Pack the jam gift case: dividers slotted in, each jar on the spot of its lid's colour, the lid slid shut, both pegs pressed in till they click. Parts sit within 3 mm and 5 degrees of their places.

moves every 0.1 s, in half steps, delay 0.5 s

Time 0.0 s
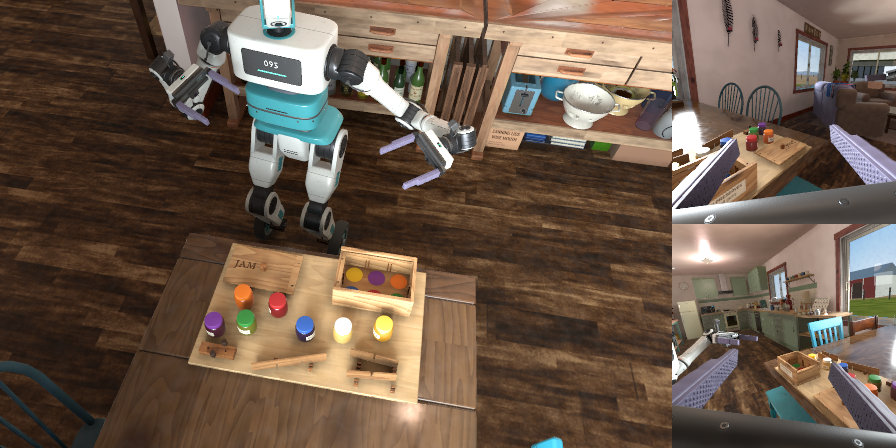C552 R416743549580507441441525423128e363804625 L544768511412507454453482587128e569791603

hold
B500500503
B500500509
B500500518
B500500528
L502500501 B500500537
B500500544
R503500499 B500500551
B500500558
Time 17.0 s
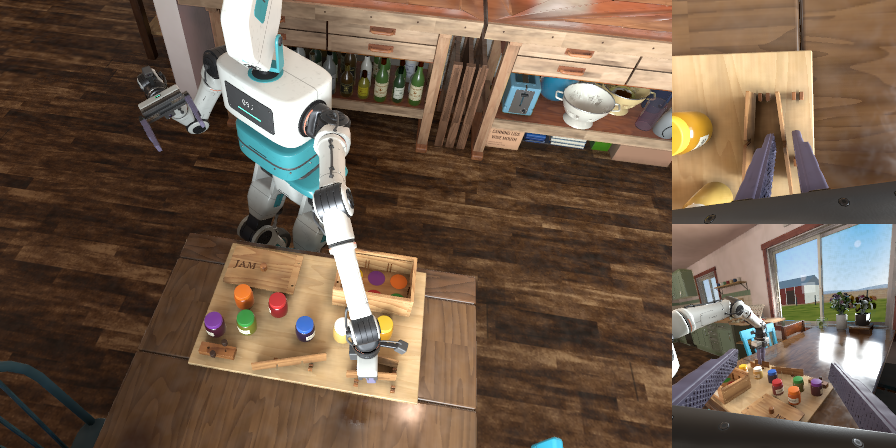C552 R391743514551507414416525452128e373804605 L529828375514599499495500400024e501726439

hold
hold
L500496500
L500484500e489492501
L499468502e480482502
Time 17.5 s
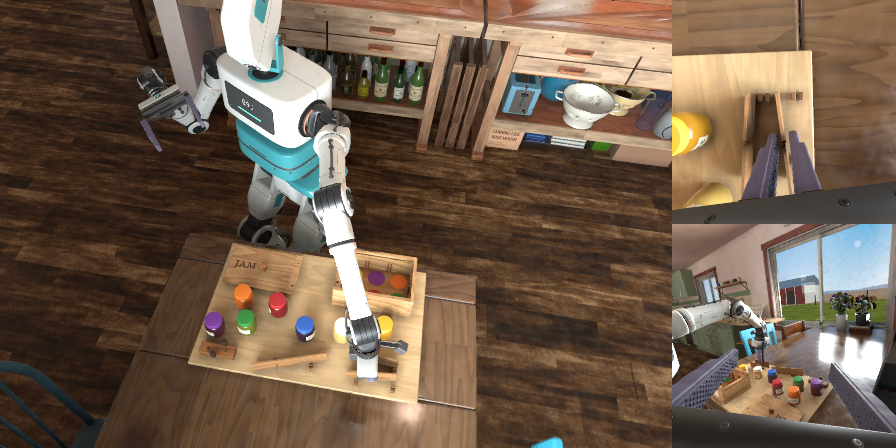C552 R391743514551507414416525452128e373804605 L529828375514599499495500400005e501726439

L499450508500504500500e475464506
L499438516500510500500e469448511
L497436533500520500500e466428520
L497442552501530498500
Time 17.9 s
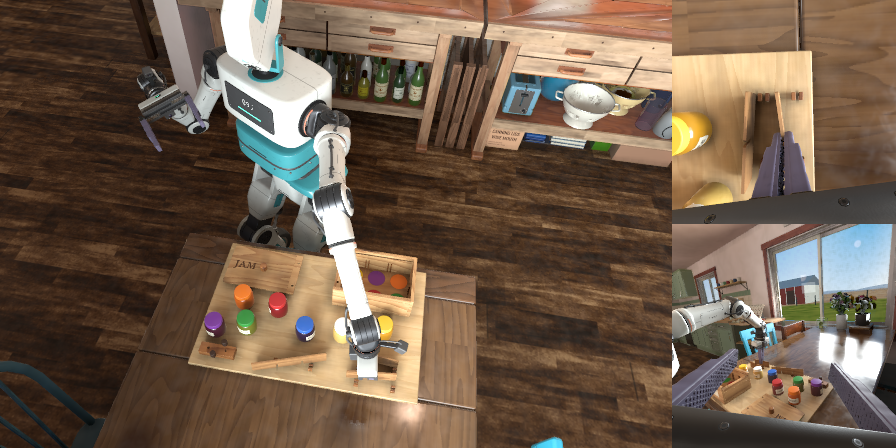C552 R391743514551507414416525452128e373804605 L529827375514599499495500400003e501726439

L500456563503534499500
L499470565503536499500
L497480565502536501500
L497484565502536501500
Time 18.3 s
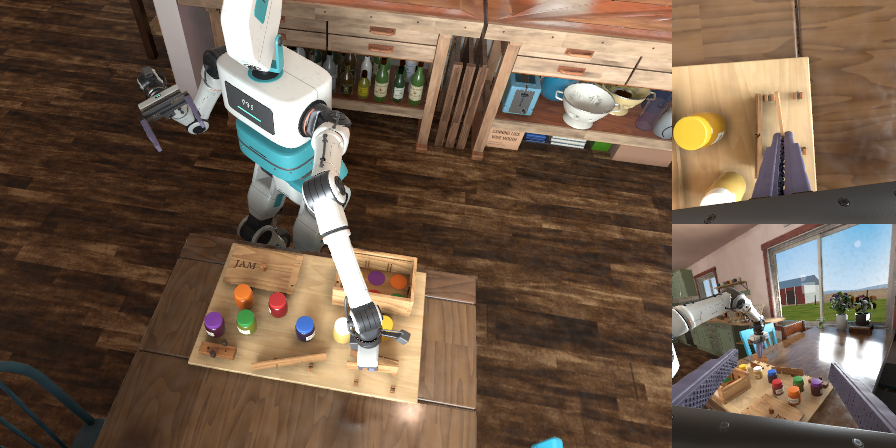C552 R391743514551507414416525452128e372804605 L529816378514599498489499401003e495718441

L497486566502536501500
L495486564503536499500
L496486562501536498500
L497486565500536500500
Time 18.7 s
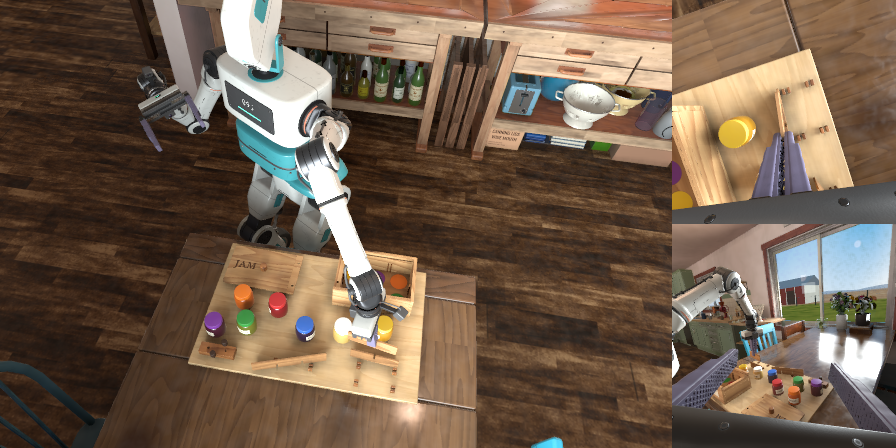C552 R391743514551507414416525452128e373804605 L529808390513599495467499406003e491699449

L497486565502536501500
L498486563502536501500
L498486563502536501500
L497486565502536501500
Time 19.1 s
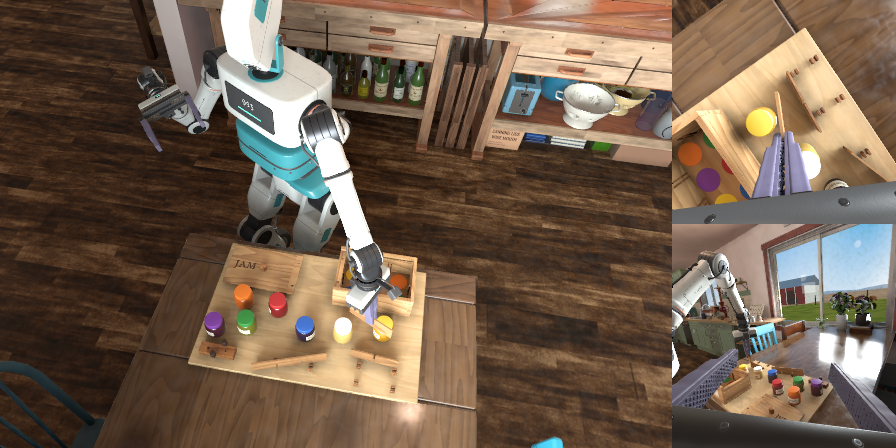C552 R391743514551507414416525452128e373804605 L528804406511599491439500421003e494686457

L495486564500536500500
L496486562500536500500
L498490563503536499500
L498496563503534499500
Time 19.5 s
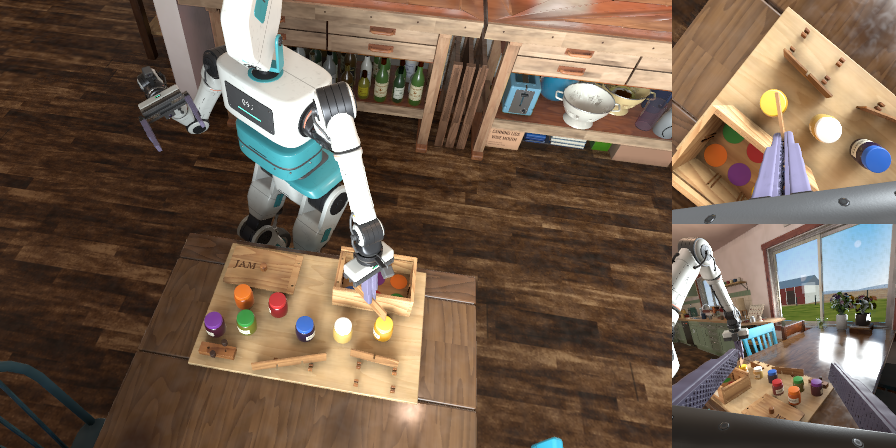C552 R391743514551507414416525452128e373804605 L527800420508599488420500441003e500676468

L497504558500532500500e508486532
L497510552500528500500e496494513
L499520535502520501500e503502497
L500524519502512501500e513508487
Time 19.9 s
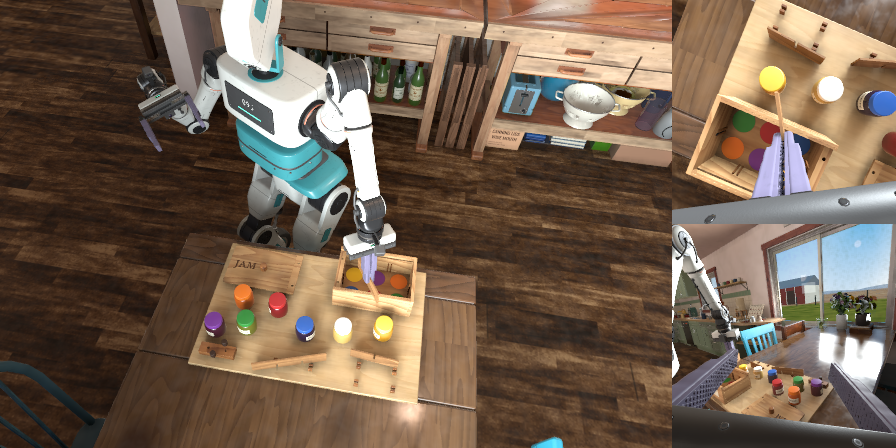C552 R391743514551507414416525452128e373804605 L526797434505599486406500465003e507668480

L501518509
hold
hold
hold
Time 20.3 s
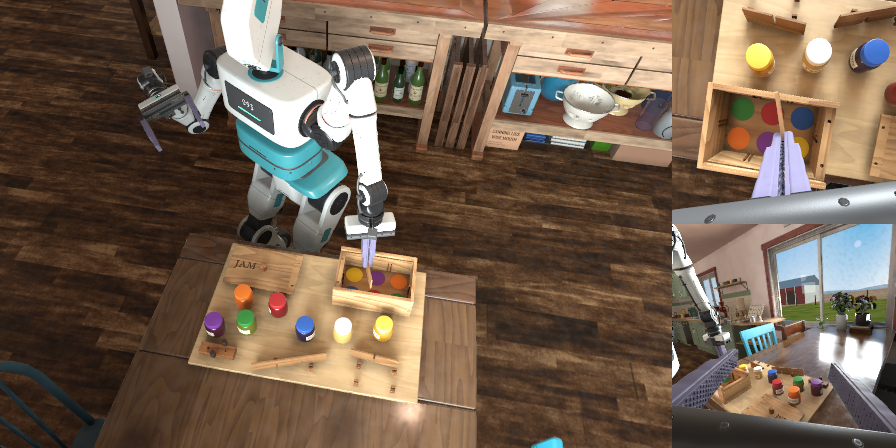C552 R391743514551507414416525452128e373804605 L526799446502599486401500488003e510665487

L501514498
L501528496500502500500
L501530498500504500500
L498524499498508499500
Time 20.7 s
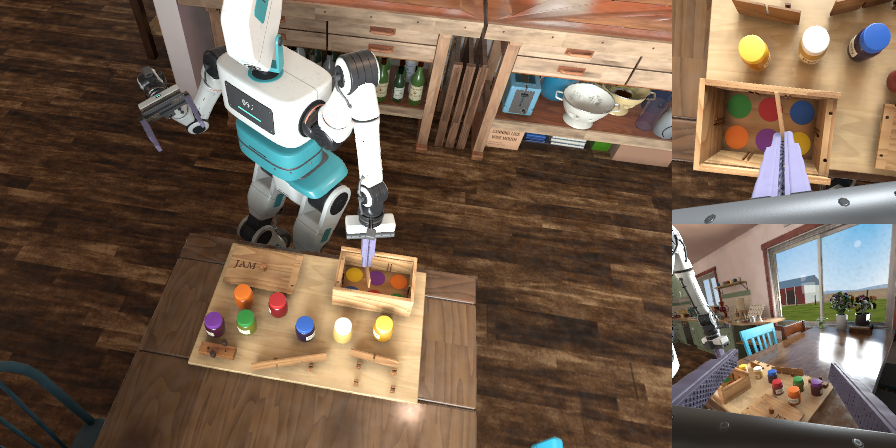C552 R391743514551507414416525452128e372804605 L526802448501599486400500491003e512666485

L498520499498516499500
L500522500500522500500
L500522500500524500500
L500520500500522500500
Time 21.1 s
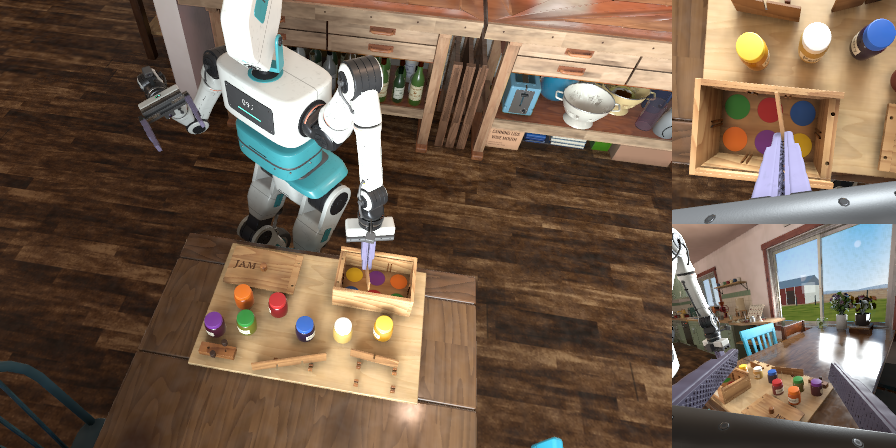C552 R391743514551507414416525452128e372804605 L526806447501599486400500492003e514668482

L500520500500516500500
L500520500500508500500
L500522500500504500500
L500526500
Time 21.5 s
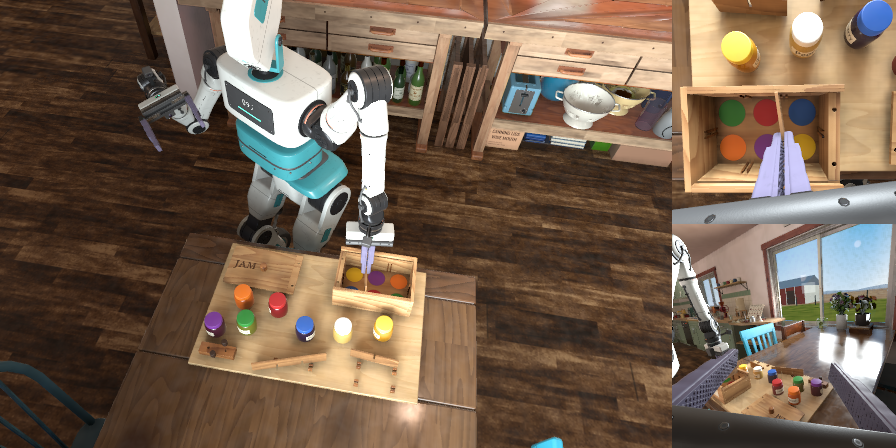C552 R391743514551507414416525452128e372804605 L526811447499599486400500505003e520672478

L500534500
L500540500
L500538500
L500532500
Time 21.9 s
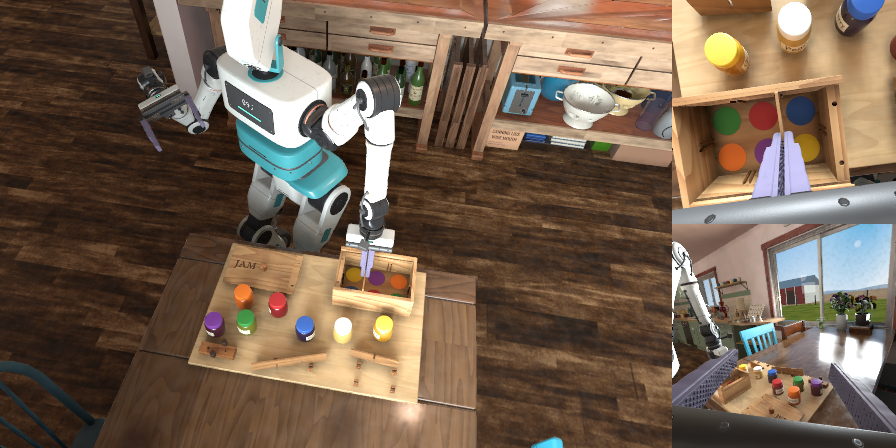C552 R391743514551507414416525452128e372804605 L526815447498599486401500515003e524675476

L500518500
hold
hold
L500502500500500500515
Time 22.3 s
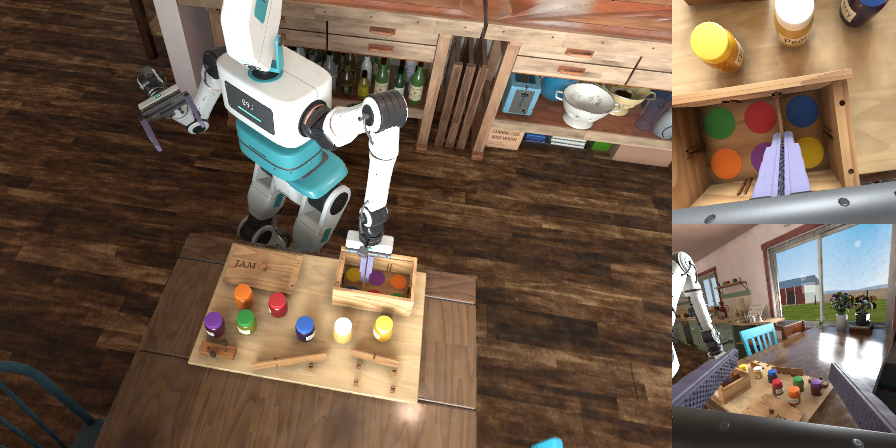C552 R391743514551507414416525452128e372804605 L526822447498599486401500516003e528681470

hold
hold
hold
L500496500
L500480500
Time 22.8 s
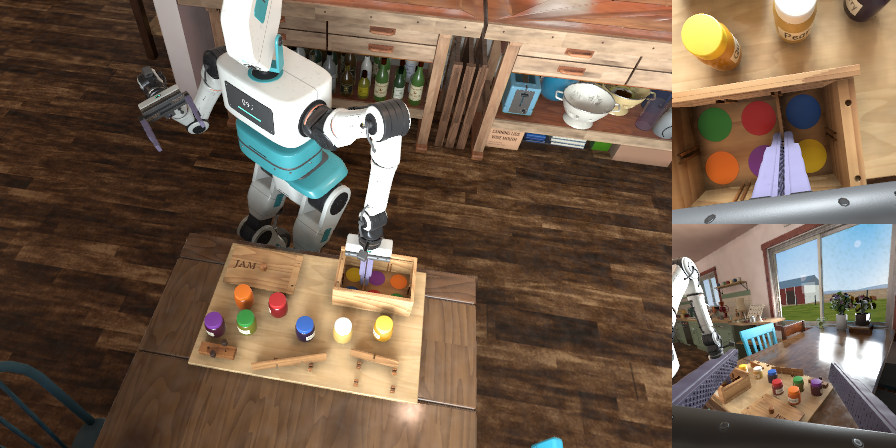C552 R391743514551507414416525452128e372804605 L526826447498599486401500516003e530685467

L501462498
L500442494500496500500
L500430487498488499500
L501440471496478501500
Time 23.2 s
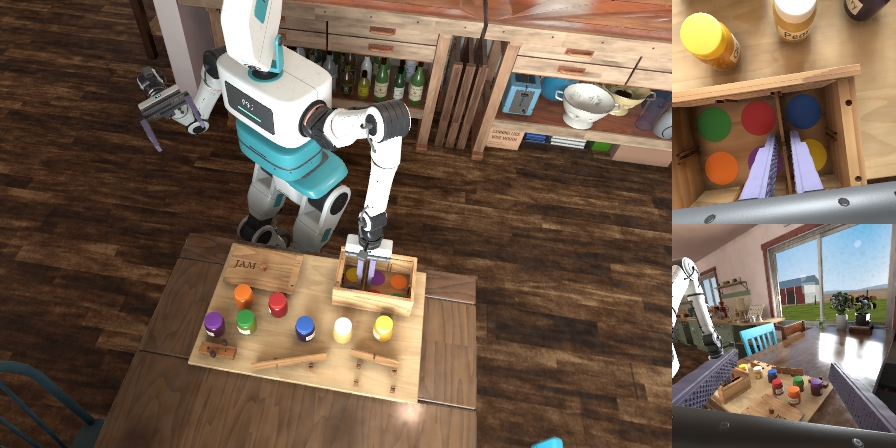C552 R391743514551507414416525452128e372804605 L526826447498599486401500516018e530685467

L504458457496470501506
L505476449494466500500
L505486449494464500500
L505492449492464499500
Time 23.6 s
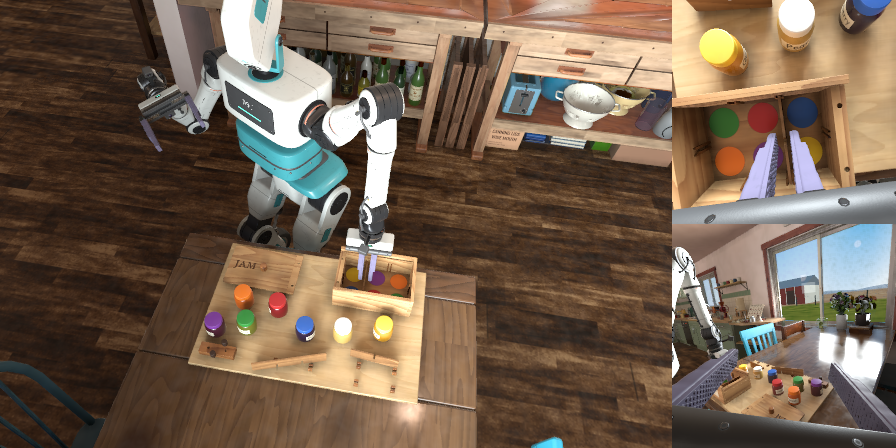C552 R391743514551507414416525452128e372804605 L526816446498599486401500513018e526678472

L503496448492464497500
L503500448492464497500
L505502449492464497500
L505502449492462497500
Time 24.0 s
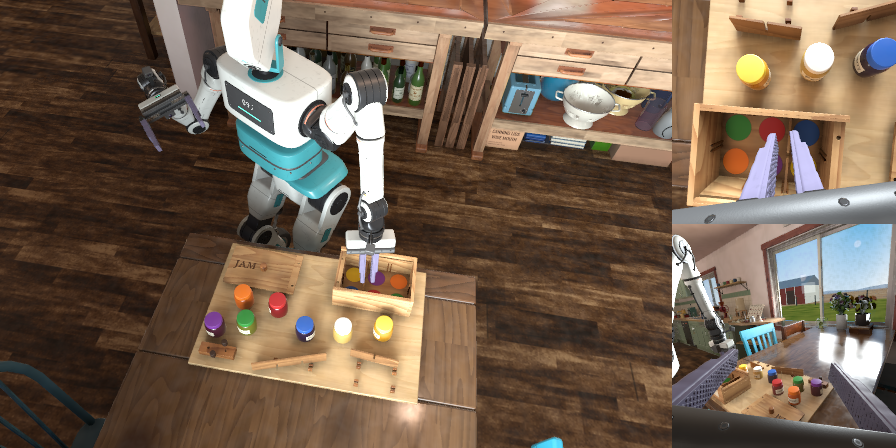C552 R391743514551507414416525452128e372804605 L527808437502598482400500490019e517672476

L504504451494462498500
L505502449495464496500
L505502449493464496500
L505502449493464496500
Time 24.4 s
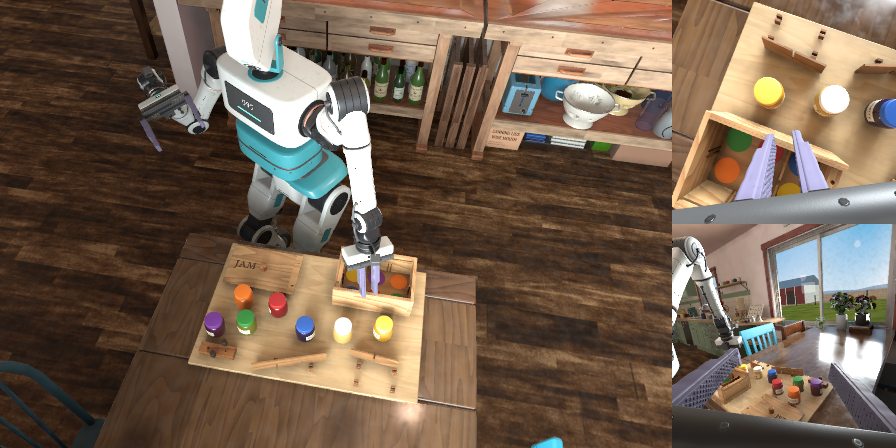C552 R391743514551507414416525452128e372804605 L527807425509597478407500463024e507674471

L505502449496464494500
L503502448496464494500
L503504448496464494500
L505506449496464494500
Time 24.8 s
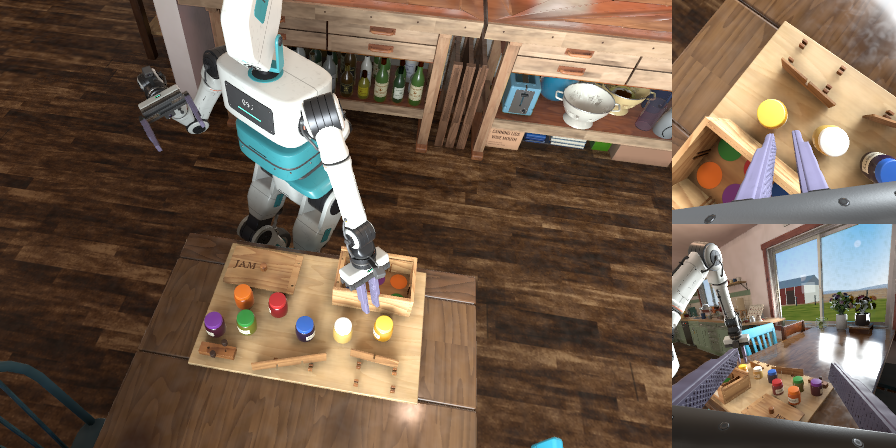C552 R391743514551507414416525452128e372804605 L529808414518596478422500438024e494680463

L505508449496464494500
L504510451496466494500
L504512457496470494500
L502514469497476495500
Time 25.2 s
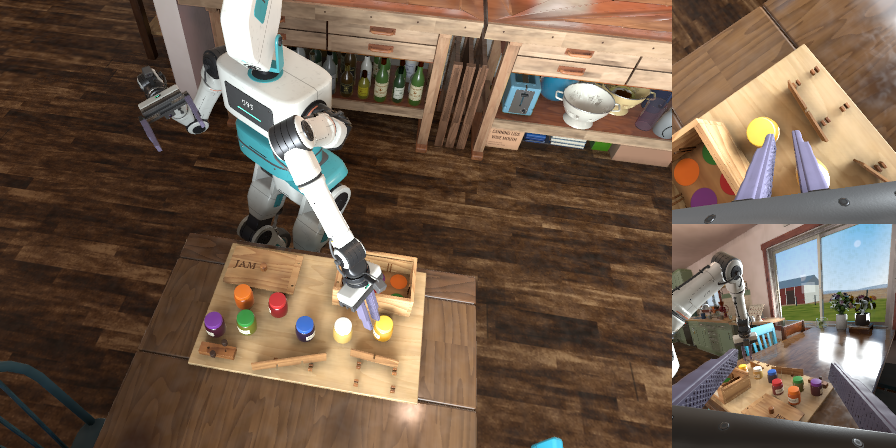C552 R391743514551507414416525452128e372804605 L529808403528594481442500418024e476691457

L503516480499484497500
L503510491
hold
hold
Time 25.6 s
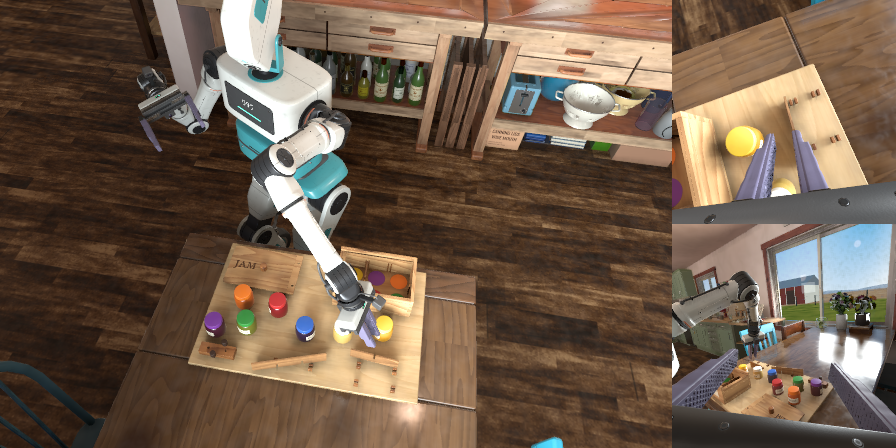C552 R391743514551507414416525452128e372804605 L530811392536592487466500406024e466709452

hold
L503518497
L508536496
L509548499
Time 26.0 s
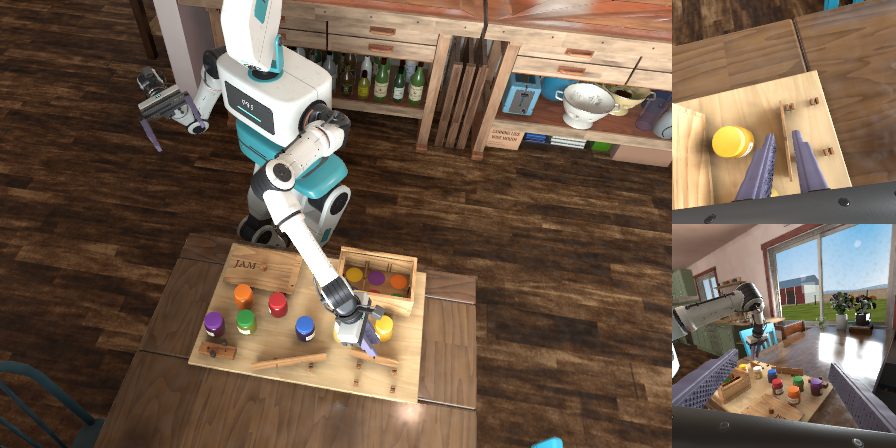C552 R391743514551507414416525452128e372804605 L531813388539591490475500403024e465718449

L508550501
L504546499
L501536498
L500520500
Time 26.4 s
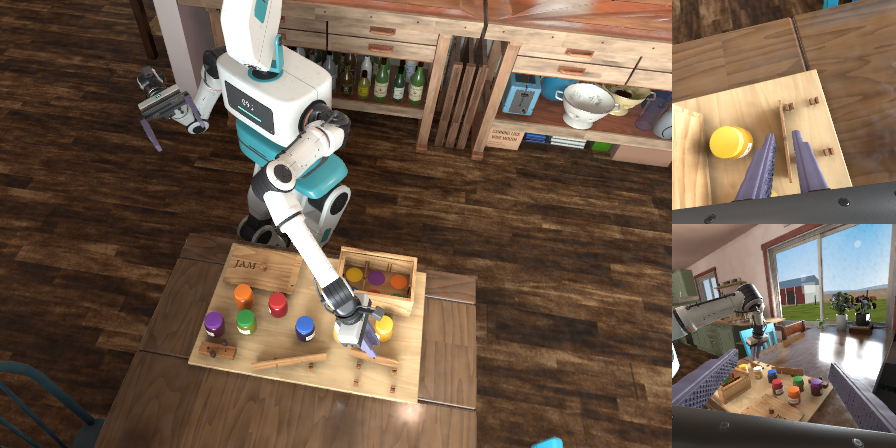C552 R391743514551507414416525452128e372804605 L531816388539591490475500403024e465719449

hold
hold
L500500500500500500476
hold
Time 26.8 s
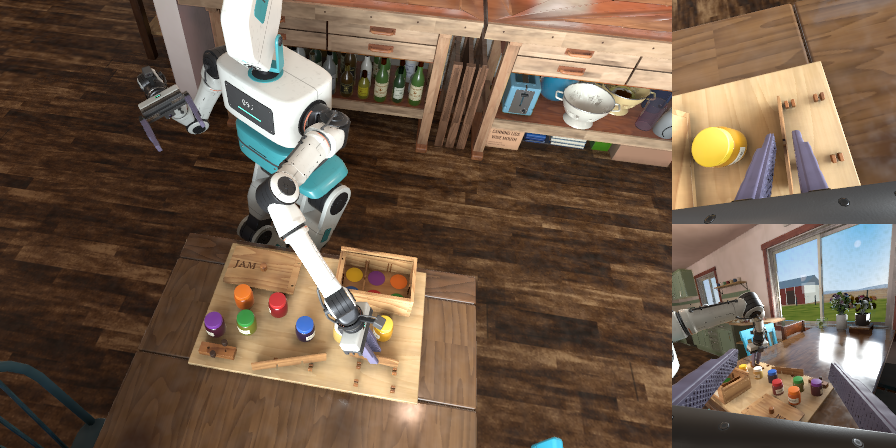C552 R391743514551507414416525452128e372804605 L532826388539591490475500403024e467726446

hold
hold
hold
Le491512503
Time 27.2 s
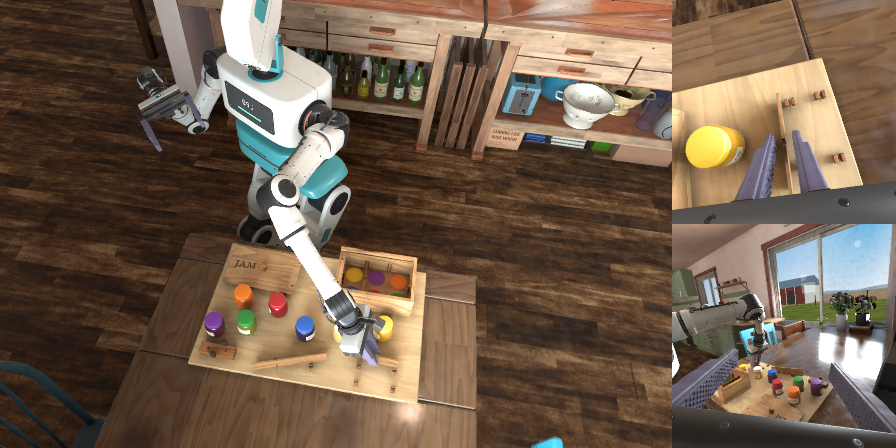C552 R391743514551507414416525452128e372804605 L532827388539591490475500403024e467727446

Le478530508
Le476540509
Le476544509
Le479546512
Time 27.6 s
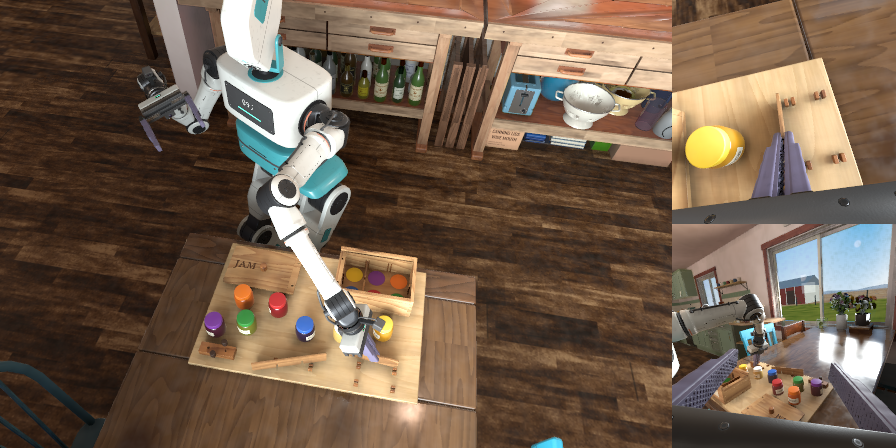C552 R391743514551507414416525452128e372804605 L532828388539591490475500403003e467727446

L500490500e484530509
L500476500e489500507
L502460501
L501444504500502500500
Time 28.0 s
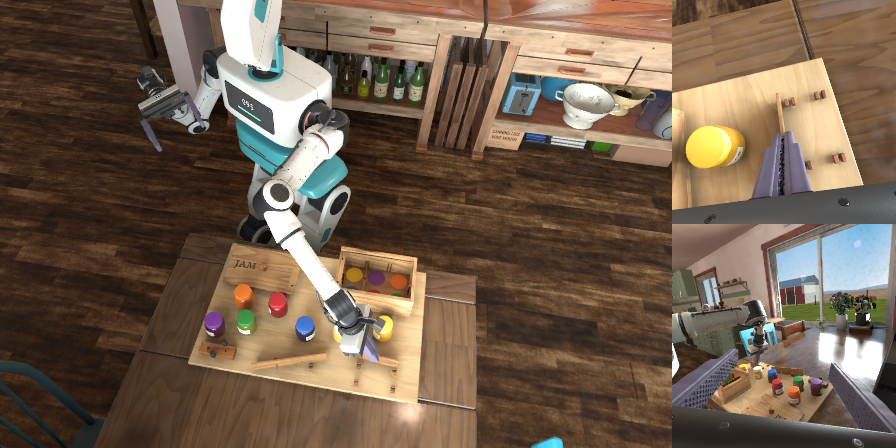C552 R391743514551507414416525452128e373804605 L532828388539591490475500403003e464733447

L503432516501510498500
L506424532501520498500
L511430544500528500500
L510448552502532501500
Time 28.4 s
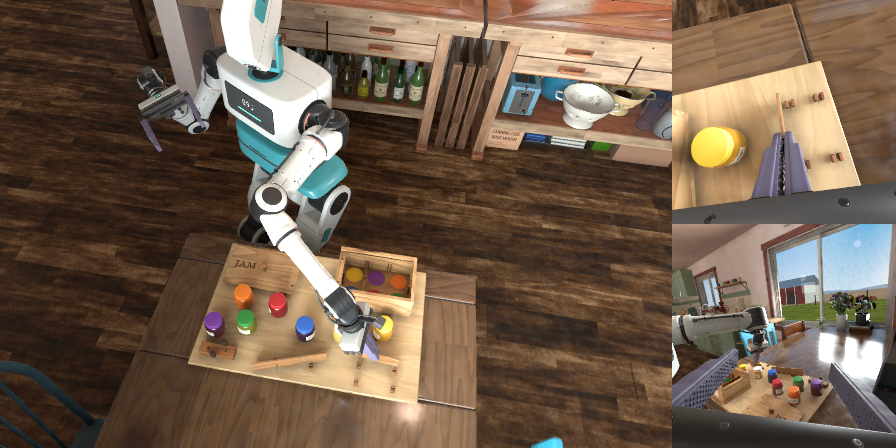C552 R391743514551507414416525452128e373804605 L532824388539591490475500403003e460738449

L511468556502534501500
L511480556500536500500
L511488556501536498500e523422520
L513492557503536499500e532426517
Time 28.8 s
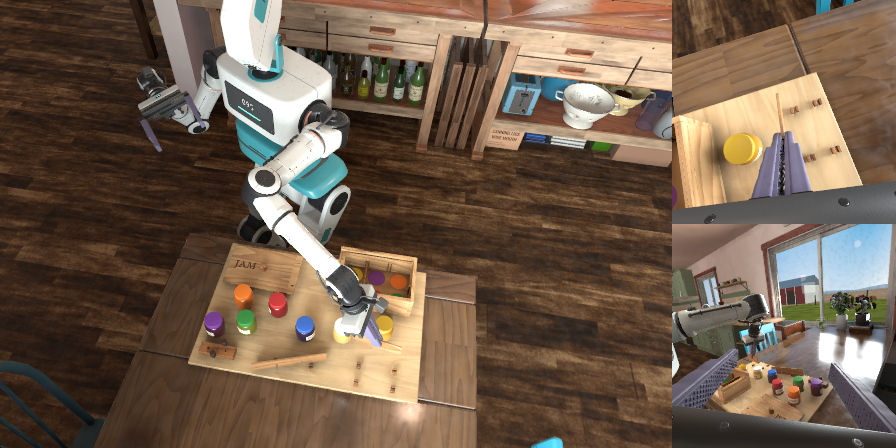C552 R391743514551507414416525452128e373804605 L533809392538591485464499407003e457727452

L513494557503536499500
L511494556502536501500
L511494556502536501500
L511494556500536500500
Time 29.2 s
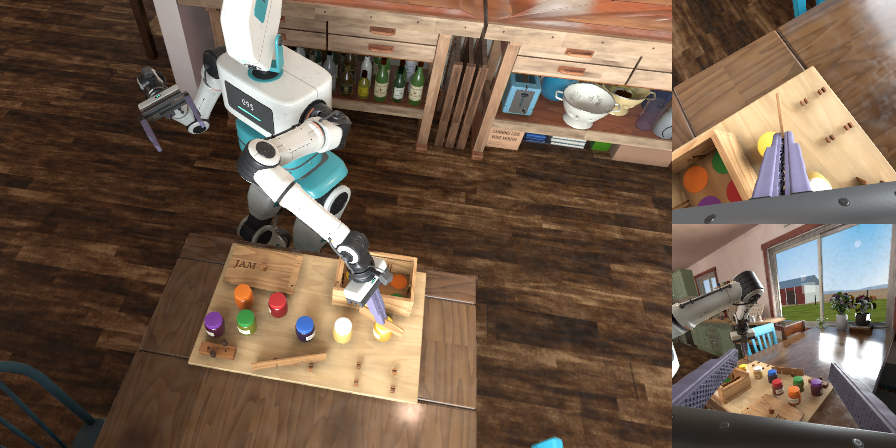C552 R391743514551507414416525452128e373804605 L535802403533591476444499417003e456710457

L511494556500536500500
L511494556501536498500
L511496556501538498500
L511498554502538501500
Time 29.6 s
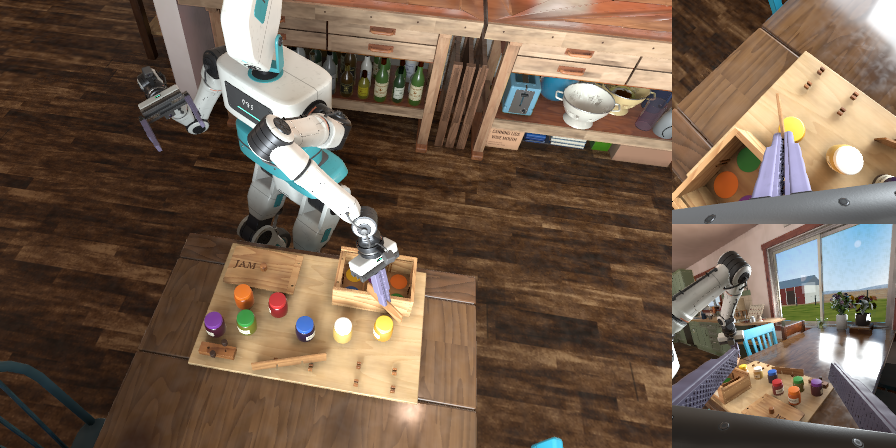C552 R391743514551507414416525452128e372804605 L538801416526591469424500435003e464695461

L512502553502534501500
L511504550500532500500
L507508540501526498500
L506512527501518498500
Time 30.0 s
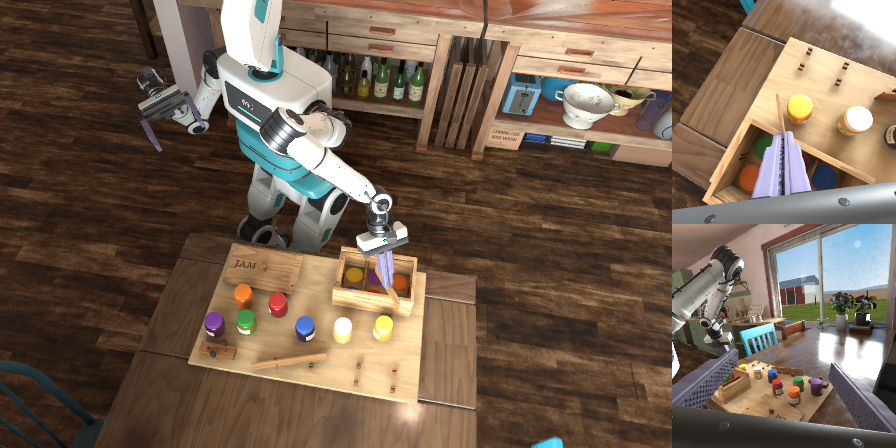C552 R391743514551507414416525452128e372804605 L540799430516591462408500461003e471689461

L504512514500510500500
hold
hold
L500500500
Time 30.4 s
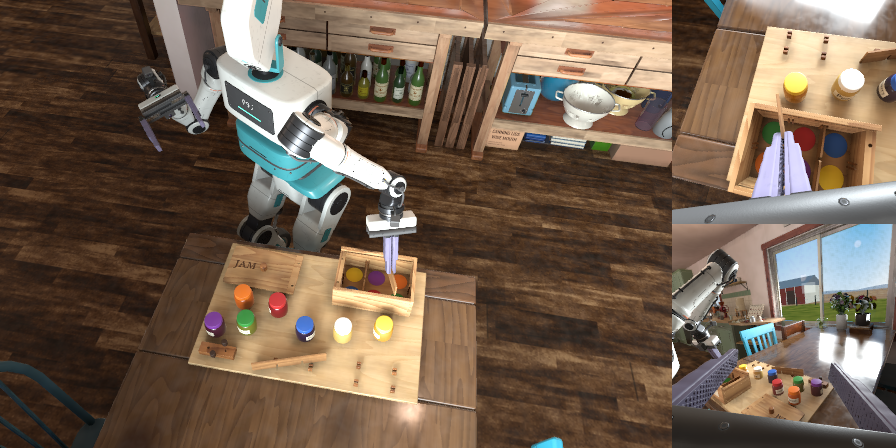C552 R391743514551507414416525452128e372804605 L543799440507591459402500483003e482689457

hold
L500508500
L500522500
L500528500500502500500e519512487
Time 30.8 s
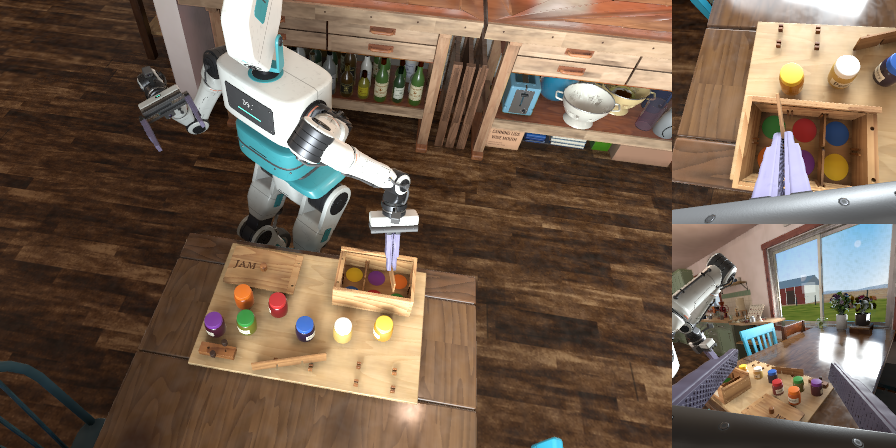C552 R391743514551507414416525452128e372804605 L543801444503591459400500492003e487690455

L500526500500506500500e521512488
L500522500500512500500e523514487
L498522499500518500500e526518486
L500522500500522500500e528518484
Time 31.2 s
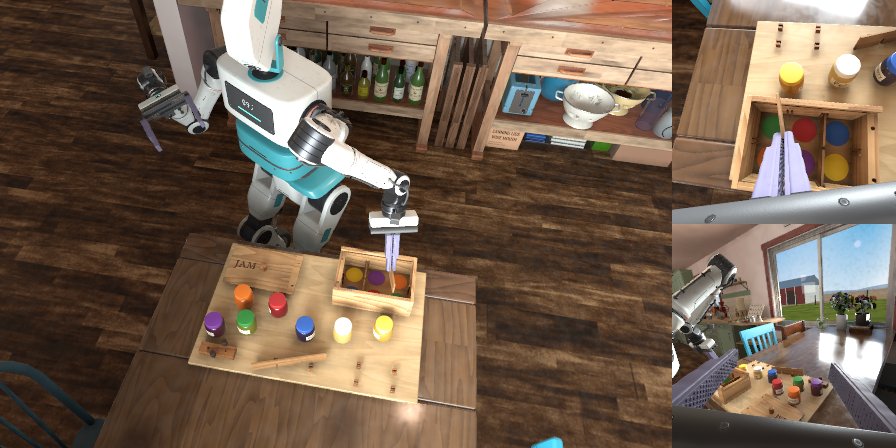C552 R391743514551507414416525452128e372804605 L543802444503591459400500492003e487691455

L500522500500524500500e530518487
L498522499500520500500
L498520499500512500500
L500520500500506500500
